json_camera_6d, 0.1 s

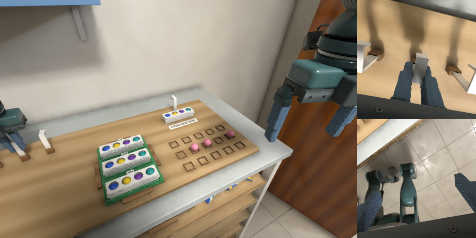R 222 21 304, 0 81 58, 99 -7 10, 110. L -498 86 530, -3 77 63, 89 -26 36, 13. Base. Camera 450, 0 -81 -58
{"right": {"position": [0.222, 0.021, 0.304], "rotation": [-0.119, -0.580, 0.806, 0.993, -0.069, 0.097], "gripper": 0.110}, "left": {"position": [-0.498, 0.086, 0.530], "rotation": [-0.447, -0.576, 0.684, 0.894, -0.262, 0.364], "gripper": 0.013}, "base": [0.000, 0.000, 0.000]}

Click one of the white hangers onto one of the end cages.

{"right": {"position": [0.221, 0.021, 0.304], "rotation": [-0.119, -0.580, 0.806, 0.993, -0.069, 0.097], "gripper": 0.110}, "left": {"position": [-0.498, 0.076, 0.523], "rotation": [-0.447, -0.577, 0.684, 0.894, -0.262, 0.364], "gripper": 0.009}, "base": [0.000, 0.000, 0.000]}
